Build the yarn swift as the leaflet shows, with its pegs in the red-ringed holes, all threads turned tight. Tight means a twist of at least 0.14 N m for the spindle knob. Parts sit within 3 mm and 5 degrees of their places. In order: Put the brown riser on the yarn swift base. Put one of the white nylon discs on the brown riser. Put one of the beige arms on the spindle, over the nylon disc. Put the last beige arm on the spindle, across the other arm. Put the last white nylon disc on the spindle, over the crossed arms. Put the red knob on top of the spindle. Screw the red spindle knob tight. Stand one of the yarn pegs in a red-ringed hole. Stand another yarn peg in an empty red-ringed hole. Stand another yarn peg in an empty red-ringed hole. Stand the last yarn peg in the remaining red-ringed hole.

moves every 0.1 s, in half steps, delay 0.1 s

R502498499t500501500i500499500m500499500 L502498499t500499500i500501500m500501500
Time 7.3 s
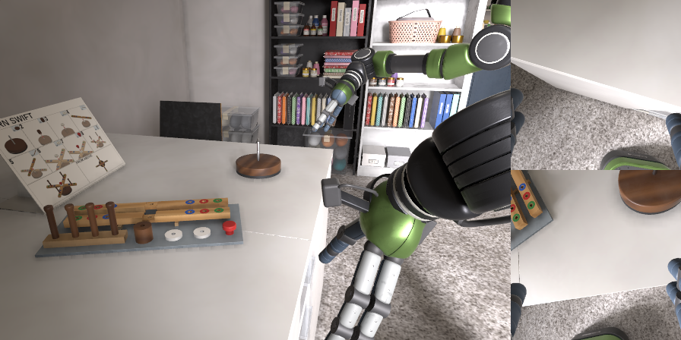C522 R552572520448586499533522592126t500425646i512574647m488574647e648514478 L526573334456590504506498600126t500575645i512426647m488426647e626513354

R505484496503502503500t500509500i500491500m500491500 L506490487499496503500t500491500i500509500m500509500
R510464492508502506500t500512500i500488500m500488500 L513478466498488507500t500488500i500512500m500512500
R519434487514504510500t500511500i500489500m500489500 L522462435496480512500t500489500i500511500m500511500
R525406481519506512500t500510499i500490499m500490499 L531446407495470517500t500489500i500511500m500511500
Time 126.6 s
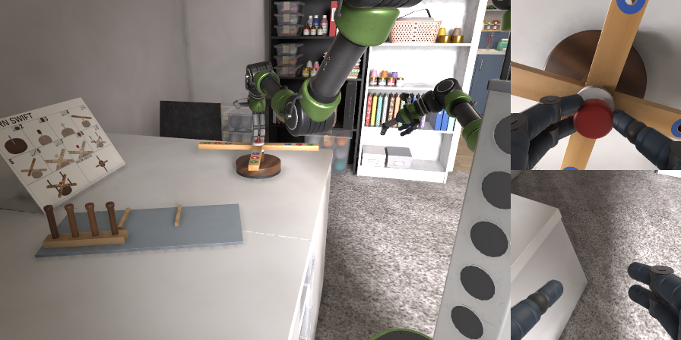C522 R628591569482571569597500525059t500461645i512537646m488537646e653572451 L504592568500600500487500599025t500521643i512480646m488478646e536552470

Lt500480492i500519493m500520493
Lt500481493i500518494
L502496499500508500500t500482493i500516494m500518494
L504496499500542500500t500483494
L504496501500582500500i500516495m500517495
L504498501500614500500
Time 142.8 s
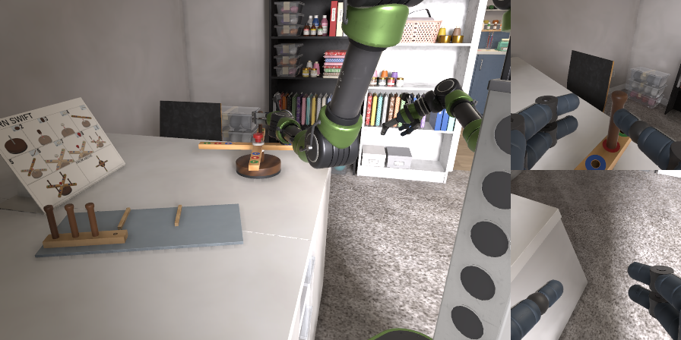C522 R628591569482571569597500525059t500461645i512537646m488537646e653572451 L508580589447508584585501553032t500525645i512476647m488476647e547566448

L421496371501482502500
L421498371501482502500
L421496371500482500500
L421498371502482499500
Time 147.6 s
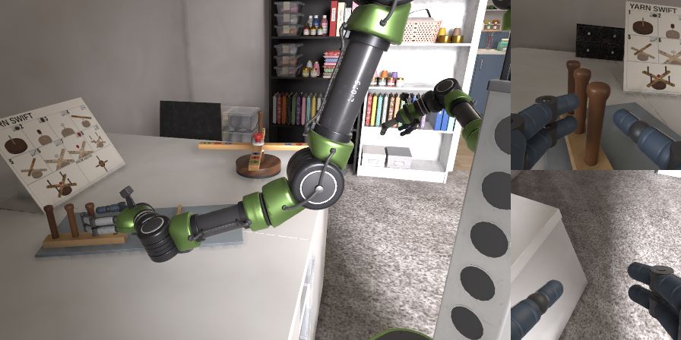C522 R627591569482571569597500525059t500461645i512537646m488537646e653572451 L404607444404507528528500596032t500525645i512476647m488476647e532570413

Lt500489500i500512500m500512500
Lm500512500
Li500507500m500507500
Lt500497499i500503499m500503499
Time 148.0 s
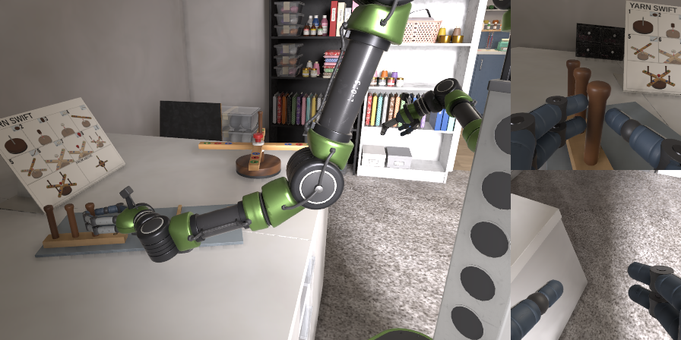C522 R628591569482571569597500525059t500461645i512537646m488537646e653572451 L404607444404507528528500596014t500516645i512486647m488486647e532570413

Lt500494498i500505498m500505498
Lt500490496i500508497m500508497
Lt500491496
Lt500491496i500508497m500508497
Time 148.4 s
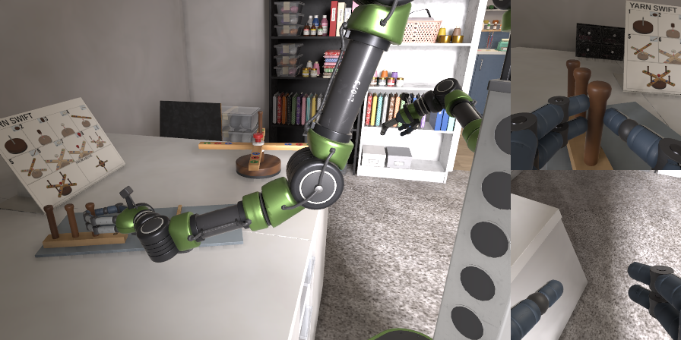C522 R628591569482571569597500525059t500461645i512537646m488537646e653572451 L404607444404507528528500596011t500515645i512486646m488486646e532570413

hold
Li500509497
hold
hold
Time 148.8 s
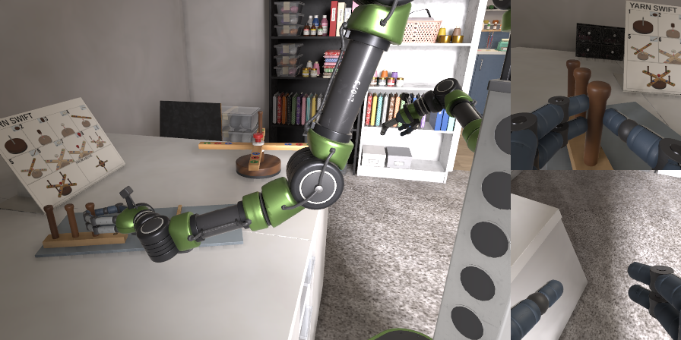C522 R628591569482571569597500525059t500461645i512537646m488537646e653572451 L404607444404507528528500596011t500514644i512487646m488486646e532570413

L502474499
L506452504
L516442528500504500500
L533446558500508500500
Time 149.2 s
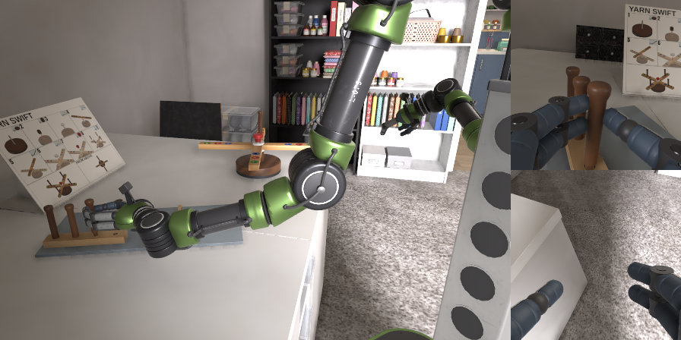C522 R627591569482571569597500525059t500461645i512537646m488537646e653572451 L404603445404507528528500596011t500514644i512487646m488487646e533570413

L548456589500514500500
L558464611500518500500
L564470624500520500500
L566474629500520500500
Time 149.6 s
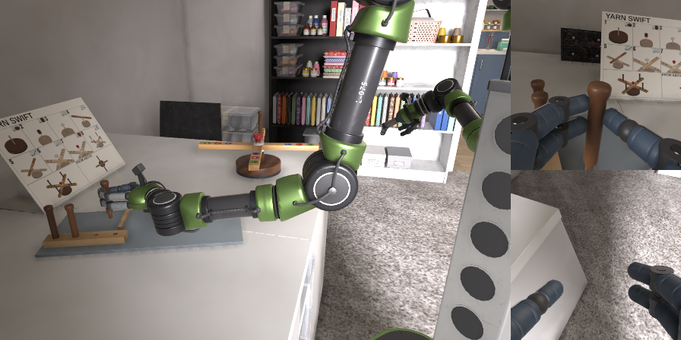C522 R628591569482571569597500525059t500461645i512537646m488537646e653572451 L411597458407507535535500594011t500514644i512487646m488487646e540572415

L569474631500522500500
L570474632501522502500
L570474632501522502500
L570474632500522500500
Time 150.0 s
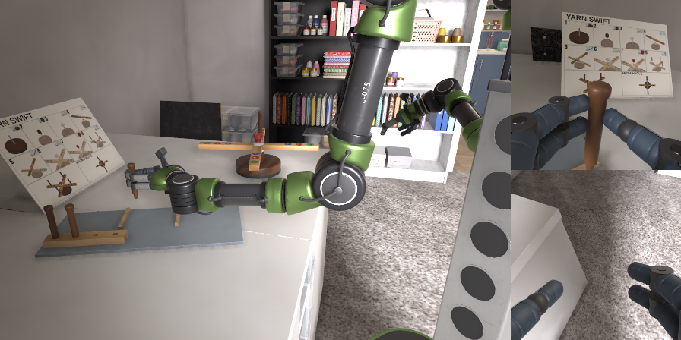C522 R628591569482571569597500525059t500461645i512537646m488537646e653572451 L422593479411507545545500589011t500514644i512487646m488487646e545572417

L568474633500522500500
L567472631500522500500
L567474631502522499500
L567474631500522500500
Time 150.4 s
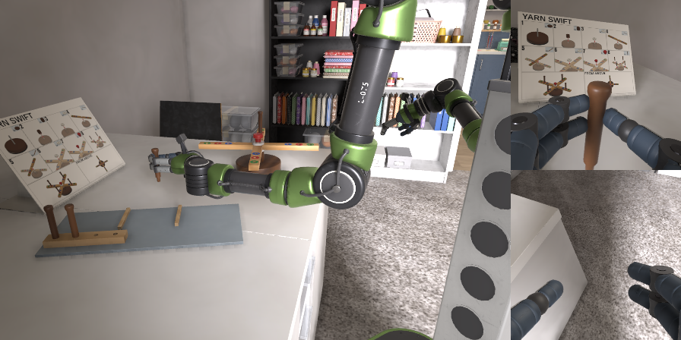C522 R628591569482571569597500525059t500461645i512537646m488537646e653572451 L432589499416508554554500584011t500514644i512487646m488487646e547573418

L568474633500522500500
L568474633500522500500
L570476632500522500500
L569476631500522500500
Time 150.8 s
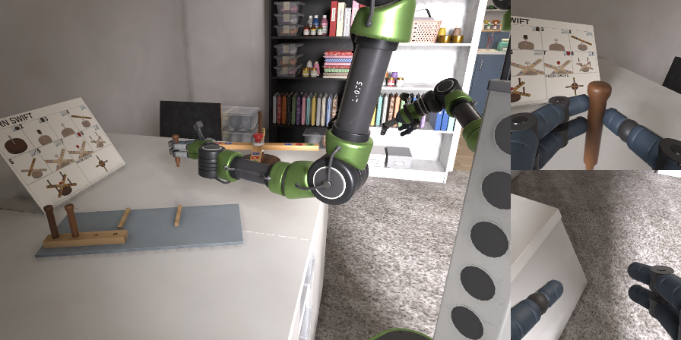C522 R628591569482571569597500525059t500461645i512537646m488537646e653572451 L443586520423508563564500577011t500514644i512487646m488487646e546572422

L567474631500522500500
L567474631500522500500
L568474633500522500500
L568474633500524500500
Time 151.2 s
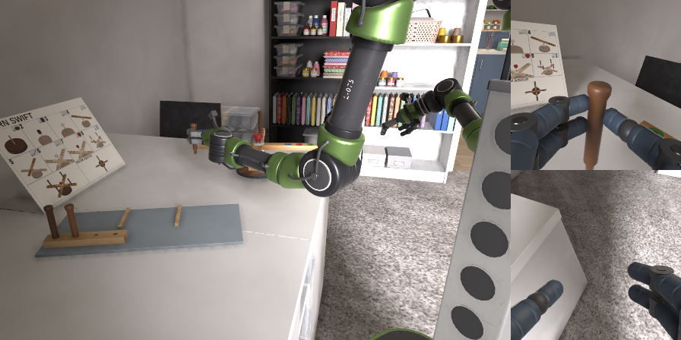C522 R628591569482571569597500525059t500461645i512537646m488537646e653572451 L454582541431508572572500570011t500514644i512487646m488487646e542571428

L566476629500522500500
L561478621500520500500
L551492599500516500500
L538504572500512500500
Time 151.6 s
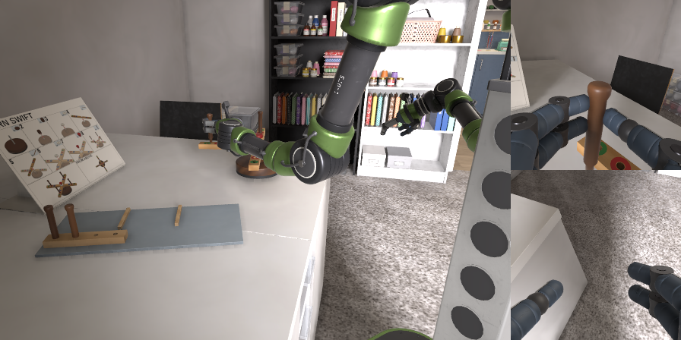C522 R628591569482571569597500525059t500461645i512537646m488537646e653572451 L464579561439508579579500561011t500514644i512487646m488487646e538568437

L523510543500508500500
hold
hold
hold
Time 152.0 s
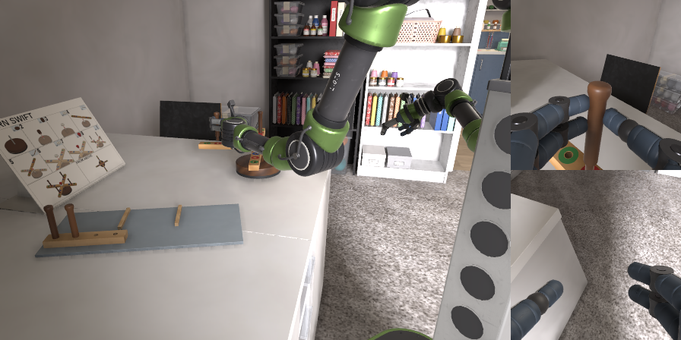C522 R628591569482571569597500525059t500461645i512537646m488537646e653572451 L468580568442508581582500558011t500514644i512487646m488487646e536566443

hold
L500506500501502497500
L498514501503500497500
L498518501
L498518501
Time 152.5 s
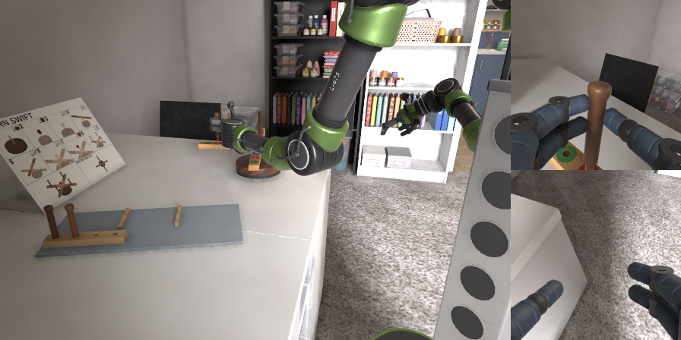C522 R628591569482571569597500525059t500461645i512537646m488537646e653572451 L468581569443508582582499557011t500514644i512487646m488487646e536566443

L500516500
L502514499
hold
L501504497
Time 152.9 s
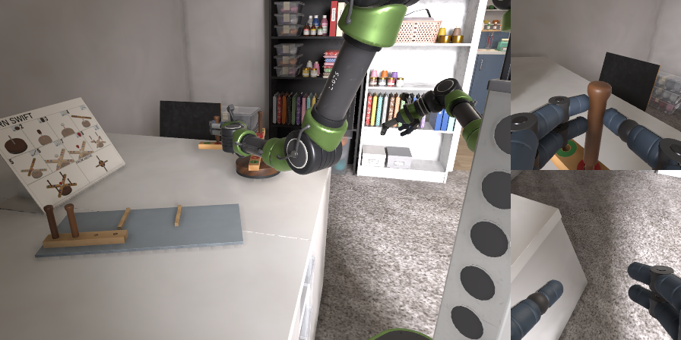C522 R628591569482571569597500525059t500461645i512537646m488537646e653572451 L468584569443507582582498558011t500514644i512487646m488487646e535566444

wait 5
L499498498
hold
Lt500492498m500509497
hold
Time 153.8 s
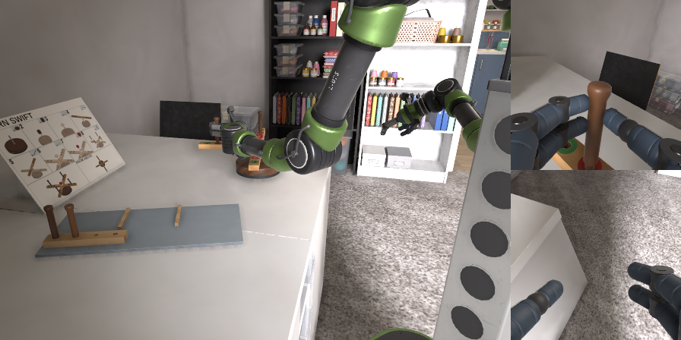C522 R628591569482571569597500525059t500461645i512537646m488537646e653572451 L468585569443507582582498558011t500514644i512487646m488487646e535566444

L501498497
hold
hold
L501504497
L501508497
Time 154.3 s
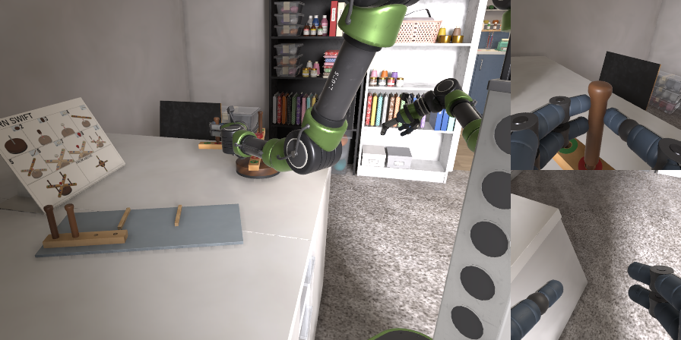C522 R628591569482571569597500525059t500461645i512537646m488537646e653572451 L468585569443507582582498558011t500515645i512487646m488487646e535566444

L501512497
L500512500t500493498i500506498m500506498
L502510499t500498499i500502499m500502499
Lt500501500i500499500m500499500
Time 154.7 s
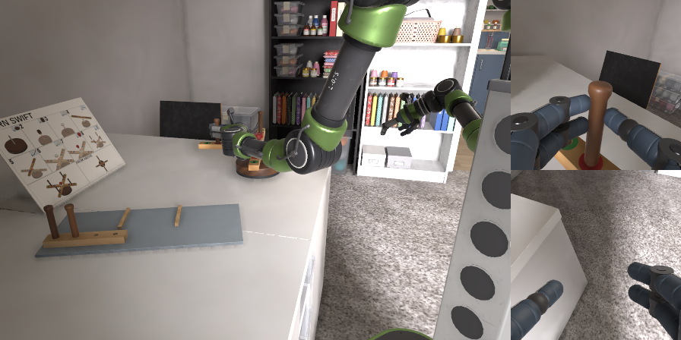C522 R628591569482571569597500525059t500461645i512537646m488537646e653572451 L468586569443507582582498558011t500515645i512487646m488487646e535565444

Lt500502500i500498500m500498500
L501500497t500503500i500497500m500497500
Lt500504500i500496500m500496500
Lt500507500i500492500m500492500
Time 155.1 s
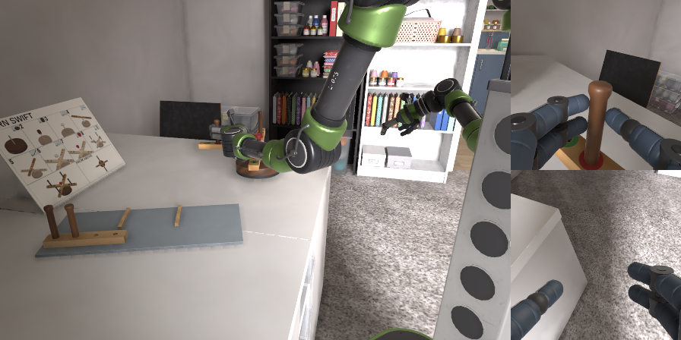C522 R628591569482571569597500525059t500461645i512537646m488537646e653572451 L468587569443507582582498558015t500517646i512486647m488486647e535565444

Lt500505500
hold
hold
hold
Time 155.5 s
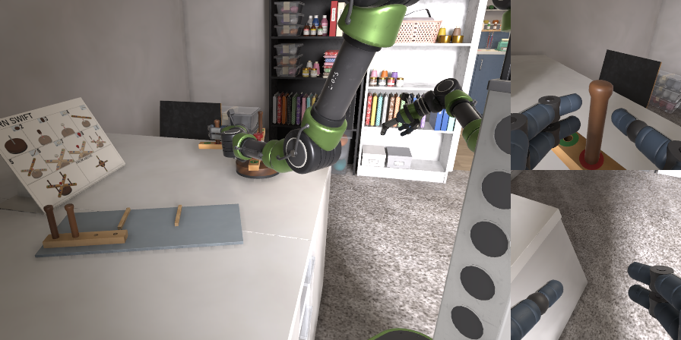C522 R628591569482571569597500525059t500461645i512537646m488537646e653572451 L468587569443507582582498558029t500524646i512478647m488478647e535565444

hold
L514488478
L525482455t500501500i500499500m500499500
L517482422500496500500
L497486395500490500500
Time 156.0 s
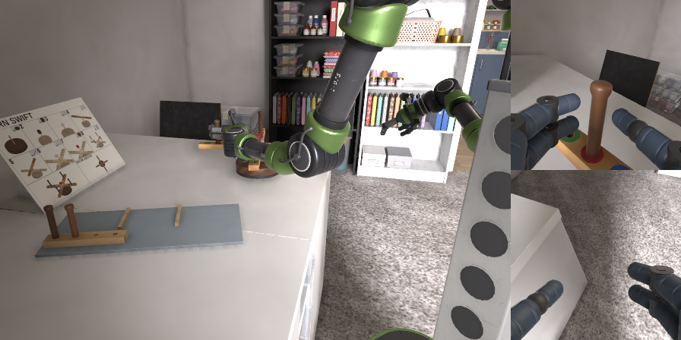C522 R628591569482571569597500525059t500461645i512537646m488537646e653572451 L470586565443508582582499558030t500524646i512477647m488477647e537567442

L468496378500484500500t500501500i500499500m500499500
L447506372501482502500
L434512371501480502500
L429514370501478502500
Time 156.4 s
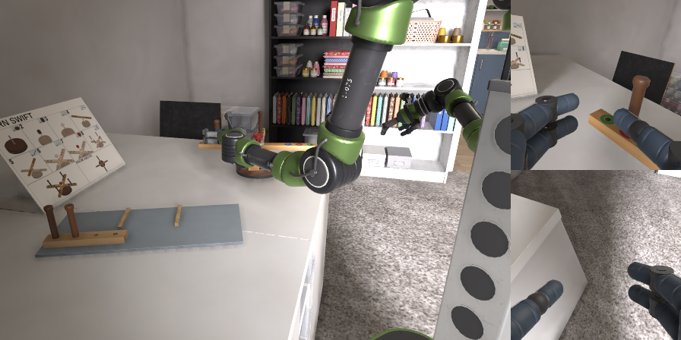C522 R628591569482571569597500525059t500461645i512537646m488537646e653572451 L465586547437508577577499564032t500525646i512476647m488476647e543571430

L427516371500478500500
L427516371500478500500
L427516371500478500500
L425516371501478502500
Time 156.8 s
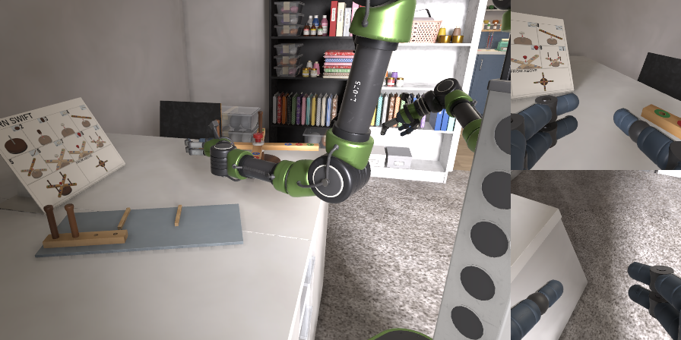C522 R628591569482571569597500525059t500461645i512537646m488537646e653572451 L453588527429508569570499572032t500525646i512476647m488476647e547572423

L427516371501478502500
L425516371501478502500
L425516371500478500500
L425516370500476500500
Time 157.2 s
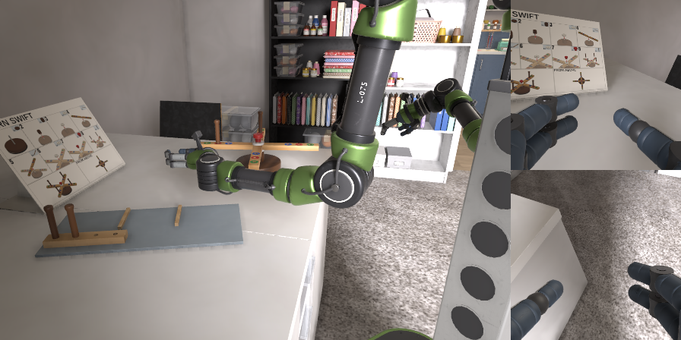C522 R628591569482571569597500525059t500461645i512537646m488537646e653572451 L440591508421507561561499579032t500525646i512476647m488476647e548573419

L427516371500476500500
L427516371500476500500
L427516371500478500500
L425516371500478500500
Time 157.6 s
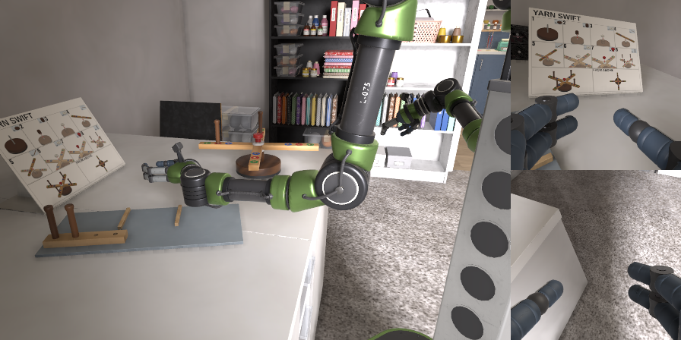C522 R628591569482571569597500525059t500461645i512537646m488537646e653572451 L428594488414507551551499586032t500525646i512476647m488476647e547573417

L425516371498478501500
L425516371498478501500
L425516371498478501500
L425514371500478500500
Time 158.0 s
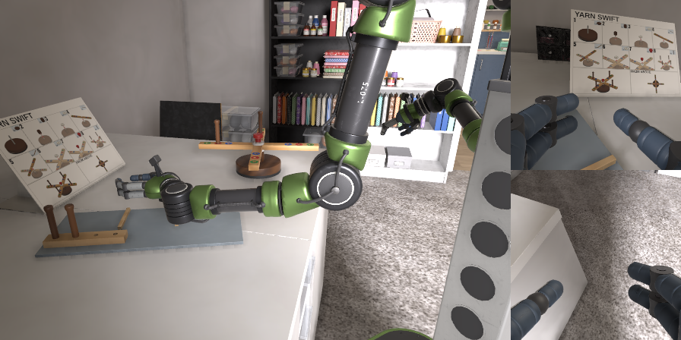C522 R628591569482571569597500525059t500461645i512537646m488537646e653572451 L416597468409507541541500591032t500525646i512476647m488476647e543572416

L429514375500478500500
L433514381500478500500
L443512397500482500500
L454510418500486500500
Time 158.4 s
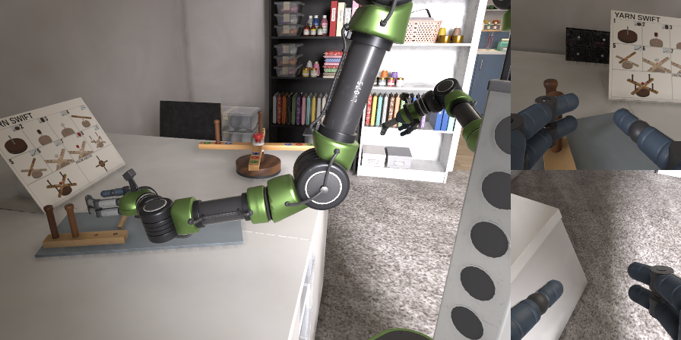C522 R628591569482571569597500525059t500461645i512537646m488537646e653572451 L404599449405507531531500595032t500525646i512476647m488476647e535571414

L471504449
L486500473500494500500
hold
hold
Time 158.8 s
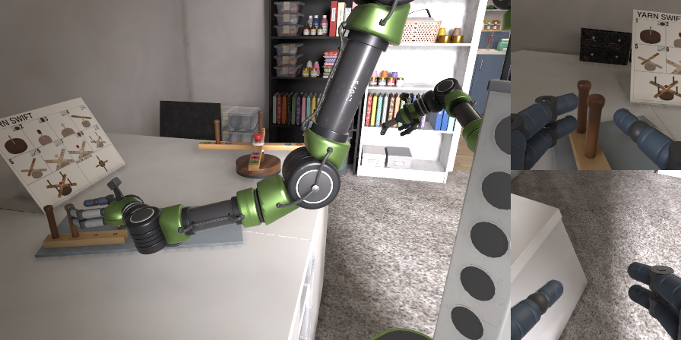C522 R627591569482571569597500525059t500461645i512537646m488537646e653572451 L399600441404507527527500596032t500525646i512476647m488476647e530569413

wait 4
L503498501
hold
hold
hold
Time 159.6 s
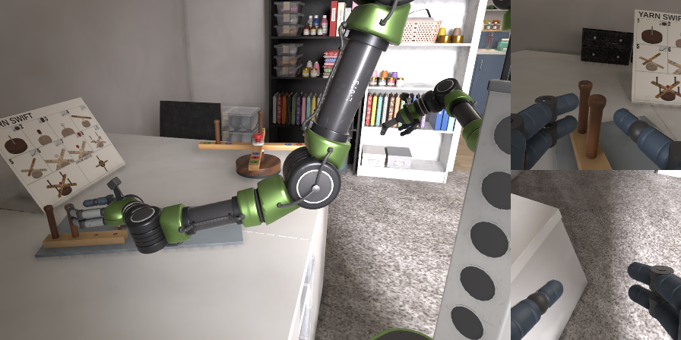C522 R628591569482571569597500525059t500461645i512537646m488537646e653572451 L399600441404507526526500597032t500525646i512476647m488476647e530569413

L489512504
L473526507
L462536511
L461536509
L472526505
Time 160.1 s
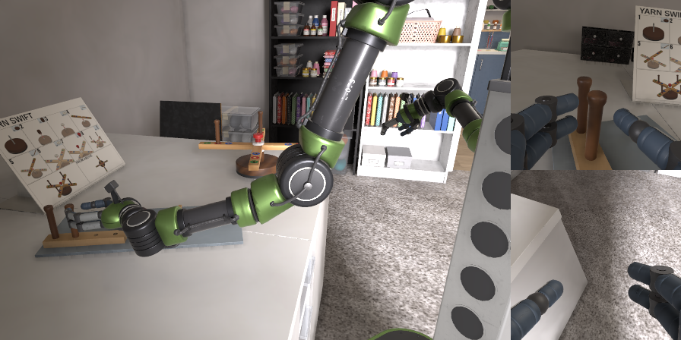C522 R628591569482571569597500525059t500461645i512537646m488537646e653572451 L396603442404507526526500597032t500525646i512476647m488476647e525568413

L486514503
hold
Lt500495500i500504500m500504500
Lt500488500i500512500m500512500
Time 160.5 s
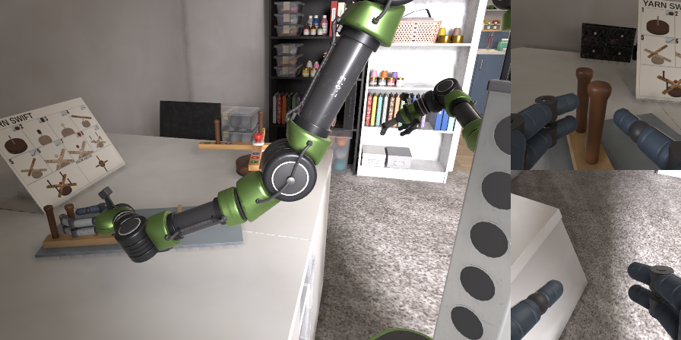C522 R627591569482571569597500525059t500461645i512537646m488537646e653572451 L392607443404507526526500597032t500525646i512476647m488476647e519565413

Lt500488500i500512500m500512500
Lt500498499i500502499m500502499
Lt500494498i500505498m500505498
Lt500491496i500507497m500507497
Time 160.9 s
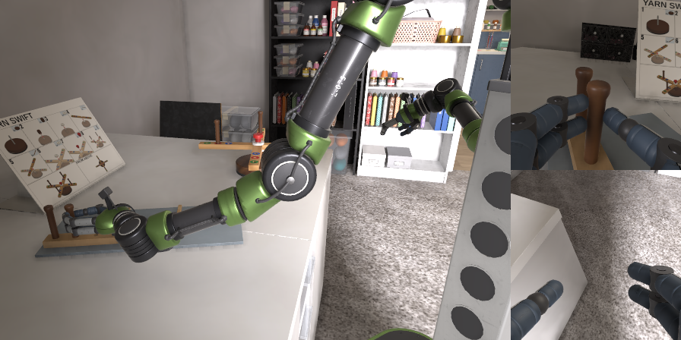C522 R628591569482571569597500525059t500461645i512537646m488537646e653572451 L392607443404507526526500597014t500516646i512485647m488485647e519565413

Lt500488496i500509498m500509498
Li500508498m500508498
hold
Lt500491497i500508497m500508497
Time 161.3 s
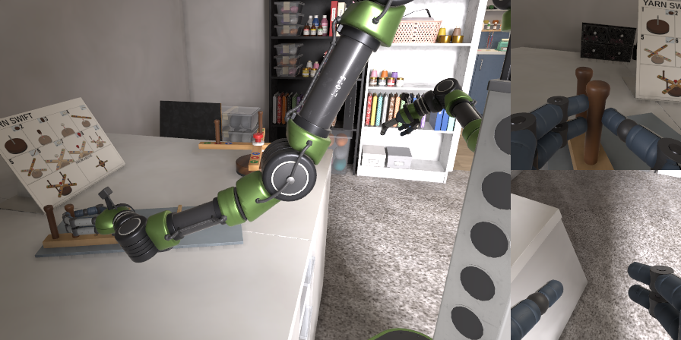C522 R628591569482571569597500525059t500461645i512537646m488537646e653572451 L392607443404507526526500597011t500514645i512486646m488486646e519565413

hold
hold
L502474499
L508452504
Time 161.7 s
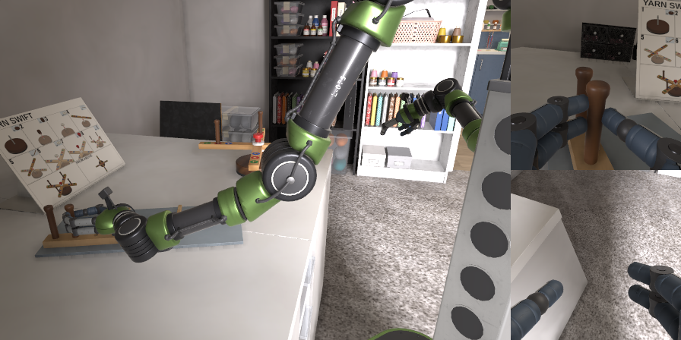C522 R628591569482571569597500525059t500461645i512537646m488537646e653572451 L392607443404507526526500597011t500514645i512486646m488486646e519565413

L526440519500506500500
L549440538500512500500
L576450560501518502500
L594456575501520502500
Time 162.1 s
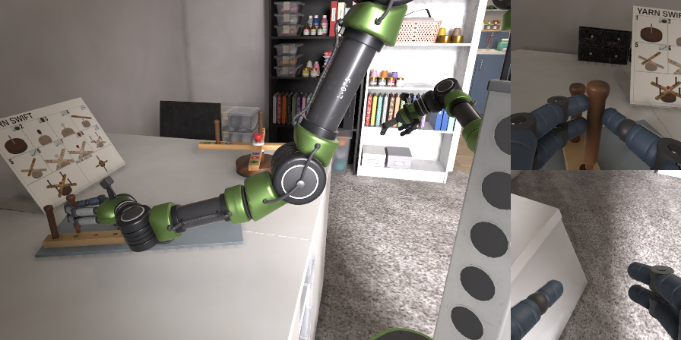C522 R627591569482571569597500525059t500461645i512537646m488537646e653572451 L395600445404508528528500596011t500514645i512486646m488486646e525568413

L606462584501522502500
L611462588500524500500
L614464589500526500500
L614464589500526500500
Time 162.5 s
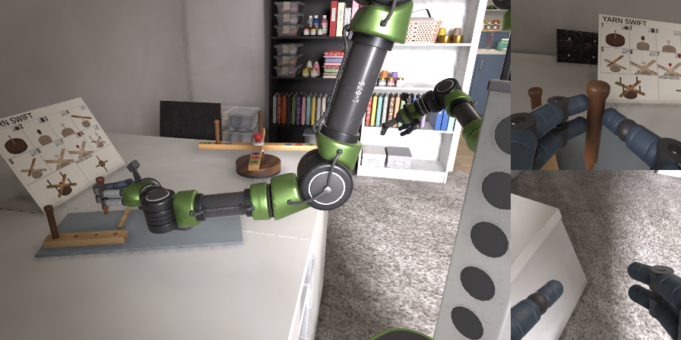C522 R628591569482571569597500525059t500461645i512537646m488537646e653572451 L410594457408507538538500592011t500514645i512486646m488486646e539571415

L614466589501526502500
L612466590501526502500
L611466588501526502500
L611464588500524500500
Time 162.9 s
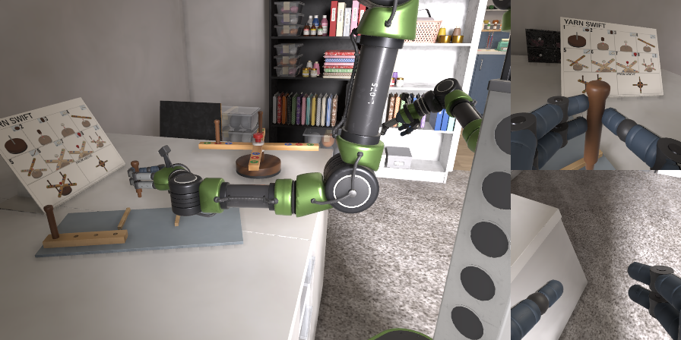C522 R628591569482571569597500525059t500461645i512537646m488537646e653572451 L428589471414507550550500586011t500514645i512486646m488486646e551573415

L611464588500524500500
L612466590500526500500
L612466590501526502500
L611468588501526502500
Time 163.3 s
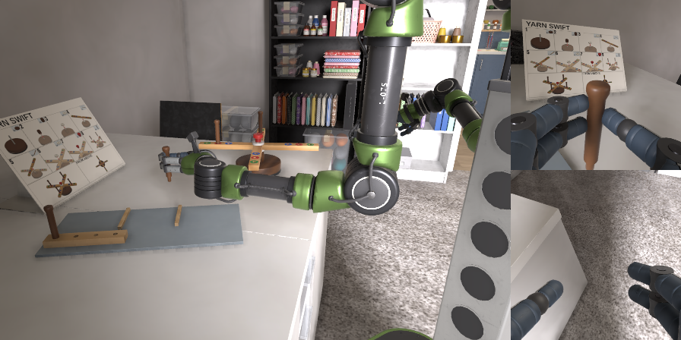C522 R628591569482571569597500525059t500461645i512537646m488537646e653572451 L445584485421508561561500579011t500514645i512486646m488486646e561573413

L611470588500526500500
L612474590500526500500
L614480589500526500500
L615484591500526500500
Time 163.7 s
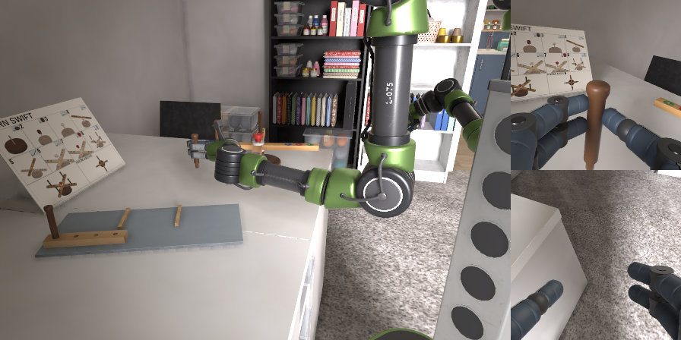C522 R628591569482571569597500525059t500461645i512537646m488537646e653572451 L463579500430508571571500571011t500514645i512486646m488486646e567573409

L615490591500526500500
L613492592500526500500
L615496591500526500500
L615498591500526500500
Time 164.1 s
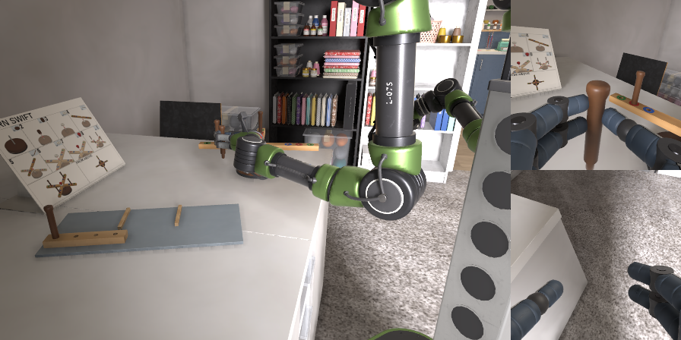C522 R628591569482571569597500525059t500461645i512537646m488537646e653572451 L481577514440508579580500561011t500514645i512486646m488486646e568572405

L615498591500526500500
L613498592500526500500
L613498592500526500500
L613498592500526500500
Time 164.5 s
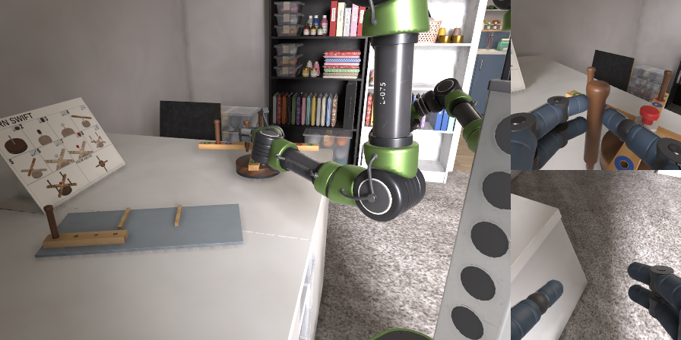C522 R628591569482571569597500525059t500461645i512537646m488537646e653572451 L499577528451508587587501550011t500514645i512486646m488486646e565572404

L615498591500526500500
L615498591500526500500
L613498592500526500500
L613498592500526500500
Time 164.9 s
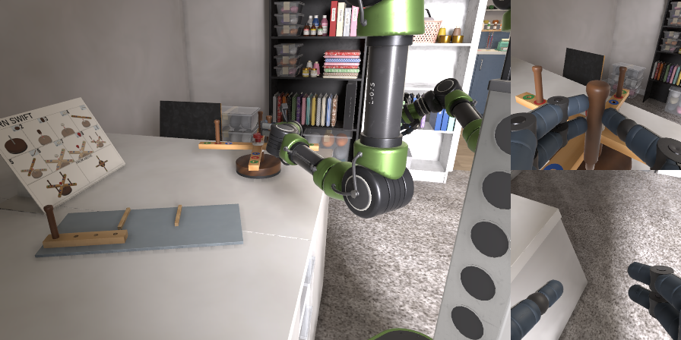C522 R628591569482571569597500525059t500461645i512537646m488537646e653572451 L517577543462508592593501538011t500514645i512486646m488486646e560573408

L610498591500526500500
L606500584500524500500
L585510568500520500500
L563520548500514500500
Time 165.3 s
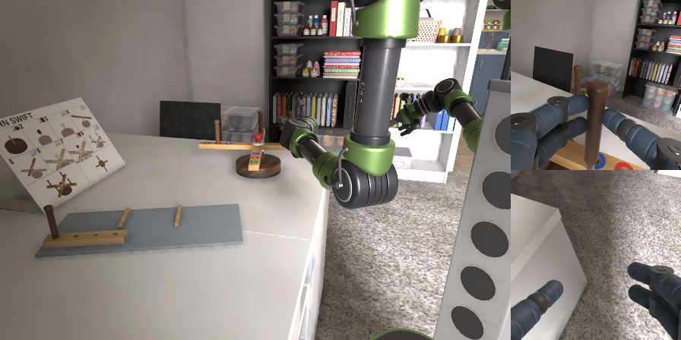C522 R628591569482571569597500525059t500461645i512537646m488537646e653572451 L532577555473508596596501527011t500514645i512486646m488486646e557573416

L536518525
L517512511
hold
L502500499500502500500
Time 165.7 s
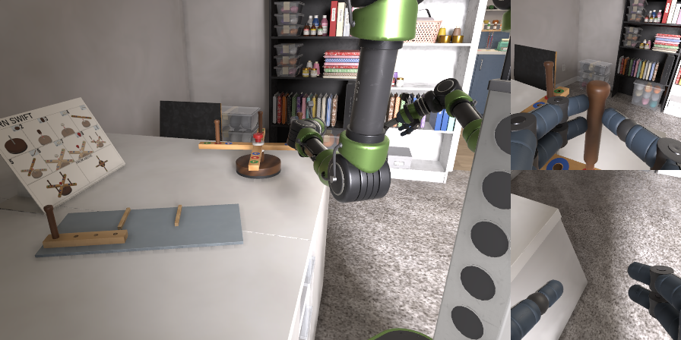C522 R628591569482571569597500525059t500461645i512537646m488537646e653572451 L542580563480508598598501520011t500514645i512486646m488486646e556573421

hold
hold
L498506494
L497512491502500499500
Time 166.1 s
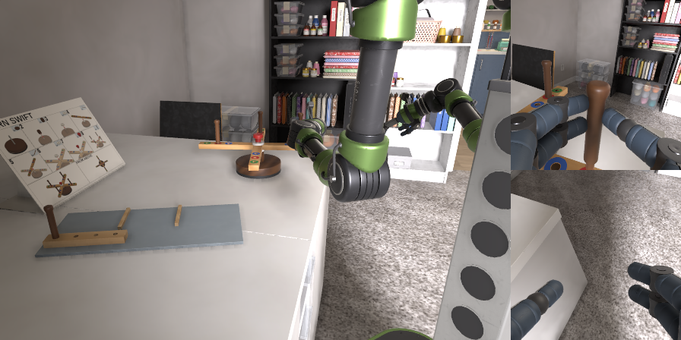C522 R628591569482571569597500525059t500461645i512537646m488537646e653572451 L543580563481508598598501519011t500514645i512486646m488486646e555573421

L498518488
L499516492
L500516494
L501514497
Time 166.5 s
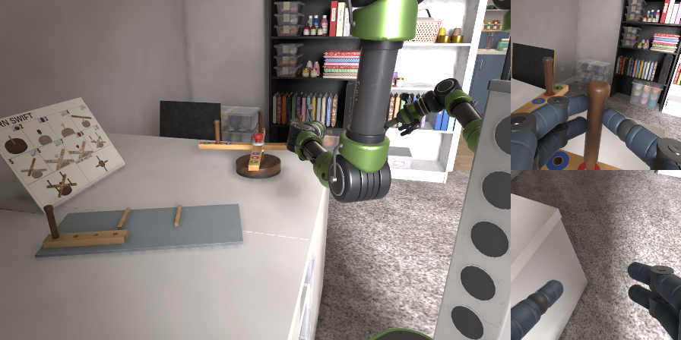C522 R628591569482571569597500525059t500461645i512537646m488537646e653572451 L542582562481508598598500519011t500514645i512486646m488486646e556573420

L501510497t500492497i500509497
hold
hold
L499500498
